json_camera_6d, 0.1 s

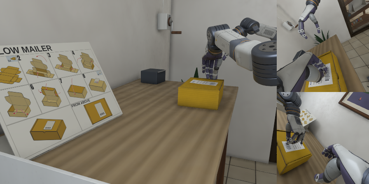R 397 -190 1230, -37 91 17, -92 -34 -21, 70, tips 15 4 125, 21 89 126, 4 89 126, -12 90 122, -27 91 108. L 336 -68 1074, 2 94 34, -15 33 -93, 0, tips 14 -43 123, 22 -51 125, 4 -50 125, -12 -51 122, -28 -90 109. Base. Camera 1079, 0 -97 -24
{"right": {"position": [0.397, -0.190, 1.230], "rotation": [0.134, 0.233, -0.963, -0.917, -0.338, -0.210], "gripper": 0.070, "thumb": [0.015, 0.004, 0.125], "index": [0.021, 0.089, 0.126], "middle": [0.004, 0.089, 0.126], "ring": [-0.012, 0.090, 0.122], "little": [-0.027, 0.091, 0.108]}, "left": {"position": [0.336, -0.068, 1.074], "rotation": [0.988, 0.032, -0.149, -0.151, 0.335, -0.930], "gripper": 0.000, "thumb": [0.014, -0.043, 0.123], "index": [0.022, -0.051, 0.125], "middle": [0.004, -0.050, 0.125], "ring": [-0.012, -0.051, 0.122], "little": [-0.028, -0.090, 0.109]}, "base": [0.000, 0.000, 0.000]}

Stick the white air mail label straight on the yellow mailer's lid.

{"right": {"position": [0.397, -0.190, 1.231], "rotation": [0.134, 0.231, -0.964, -0.917, -0.340, -0.209], "gripper": 0.070, "thumb": [0.015, 0.004, 0.125], "index": [0.021, 0.090, 0.126], "middle": [0.004, 0.089, 0.126], "ring": [-0.012, 0.090, 0.121], "little": [-0.027, 0.091, 0.109]}, "left": {"position": [0.335, -0.051, 1.079], "rotation": [0.988, 0.032, -0.150, -0.152, 0.334, -0.930], "gripper": 0.000, "thumb": [0.014, -0.044, 0.122], "index": [0.022, -0.048, 0.124], "middle": [0.004, -0.050, 0.124], "ring": [-0.012, -0.051, 0.122], "little": [-0.027, -0.090, 0.109]}, "base": [0.000, 0.000, 0.000]}
